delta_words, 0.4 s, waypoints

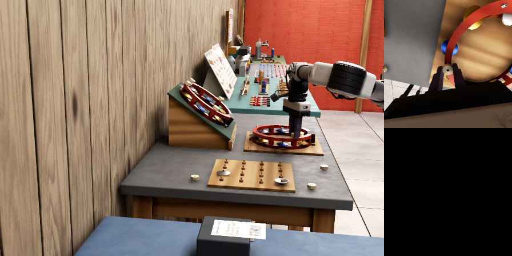R 379 421 1685, -1 100 0, -35 -1 94, 23. Base. Camera 490, 0 23 97, 100 -1 0

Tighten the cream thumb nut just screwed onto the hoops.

R down 1 away 1 cw 52 tipleft 1 close 22 B500500500
